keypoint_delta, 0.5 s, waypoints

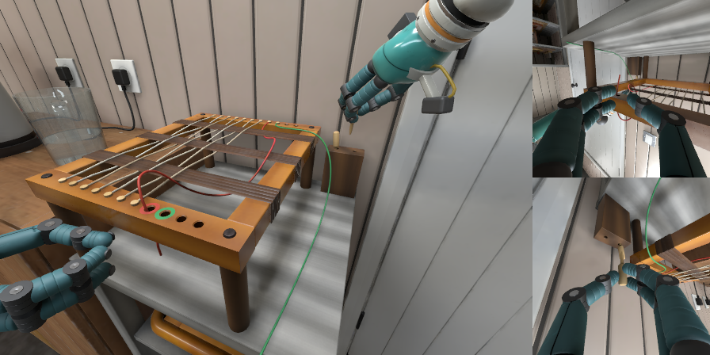R 156 91 387, -20 72 67, -95 4 -32, 5, tips 0 -11 146, 12 10 146, -12 12 147. L -174 180 159, 87 16 46, -46 -4 88, 15, tips 0 16 146, 12 -15 147, -12 -15 146. Base. Head 12 30. Camera 282, 0 50 87, 100 0 0

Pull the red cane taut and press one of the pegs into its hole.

R425449433431525435454525419t500506498i500497499m500493498 L507514501494485511500493505t500500500i500499500m500499500 B500500500
